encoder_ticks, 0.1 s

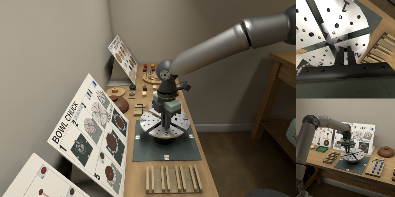R joints -13 47 -27 78 23 60 129, 655 -37 104, 0 1 -100, -54 84 1, 9. Torso joints 498. Base. Camera 715 541 556, 1 -87 -50, -100 0 -2
1905,2584,1744,2939,2308,2729,3518,9,498,0,0,2048

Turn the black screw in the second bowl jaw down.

1863,2600,1675,2941,2361,2739,3782,0,498,0,0,2048
